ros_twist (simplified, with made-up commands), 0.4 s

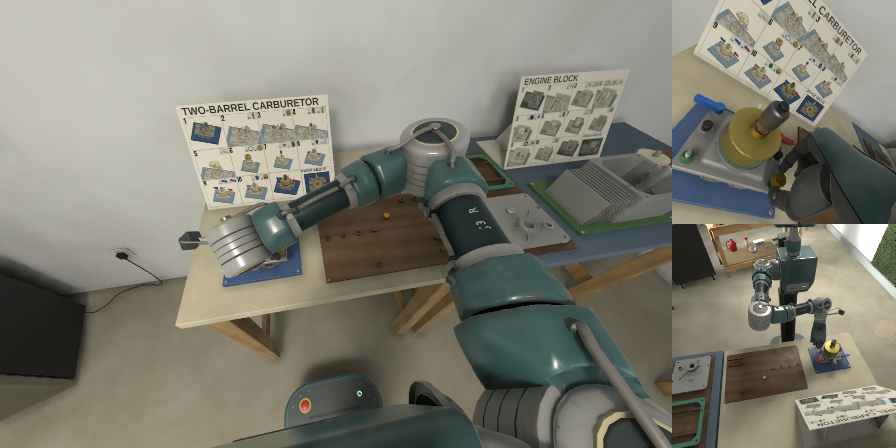R 431 71 78, 3 -4 -100, 97 -25 4, 11, tips 16 28 124, 15 63 126, 7 45 70, -10 41 63, -22 40 56. Base. Head -10 52. Camera 128 -15 542, 60 -11 -79, -17 -98 0

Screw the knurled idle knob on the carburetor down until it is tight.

twist: {linear: {x: 0.000, y: 0.000, z: 0.000}, angular: {x: 0.00, y: 0.00, z: 0.00}}
gripper: {position: 0.002}
thumb: {thumb_x: -0.032, thumb_y: 0.019, thumb_z: 0.000}
index: {index_x: 0.032, index_y: -0.020, index_z: 0.000}
middle: {middle_x: 0.000, middle_y: 0.000, middle_z: 0.000}
ring: {ring_x: 0.000, ring_y: 0.000, ring_z: 0.000}
little: {little_x: 0.000, little_y: 0.000, little_z: 0.000}
cmd_vel: {linear: {x: 0.000, y: 0.000}, angular: {z: 0.000}}
head: {pan: 0.00, tilt: 0.00}
